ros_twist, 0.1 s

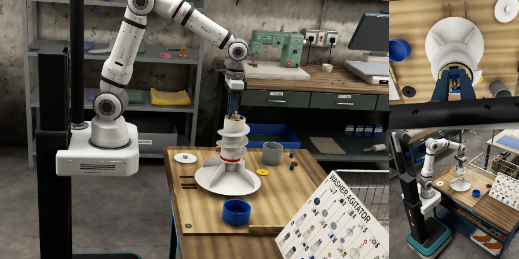R 497 -102 330, 0 0 -100, 0 100 0, 15. Base. Camera 88 -1752 917, 16 91 -37, 99 -13 9

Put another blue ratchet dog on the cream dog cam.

twist: {linear: {x: 0.001, y: 0.000, z: -0.025}, angular: {x: 0.00, y: 0.00, z: 0.00}}
gripper: {position: 0.009}
cmd_vel: {linear: {x: 0.000, y: 0.000}, angular: {z: 0.00}}
